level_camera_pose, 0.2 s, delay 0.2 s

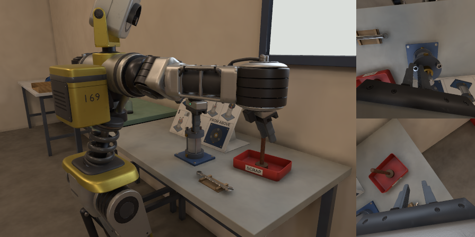R 277 274 774, 39 91 11, 27 1 -96, 32. L 68 328 1032, 0 100 0, -34 0 94, 12. Base. Camera 473, 0 26 96, 100 2 0
R569569443539591511527501404032 L517582508500600500466500594012 B500500500

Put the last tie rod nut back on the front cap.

L517581508500600500492500600027
